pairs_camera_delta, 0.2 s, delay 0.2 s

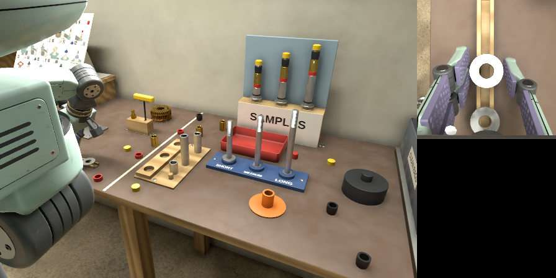R -417 21 883, -45 67 59, 43 -42 80, 38. Base. Camera 1236, -1 -88 -47

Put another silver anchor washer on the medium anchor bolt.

position x=+68 y=-44 z=-31 rotation rx=+0.2 ry=+11.8 rz=+6.0 grip=-38 | base forward=+0 left=+0 turn_left=+0.0
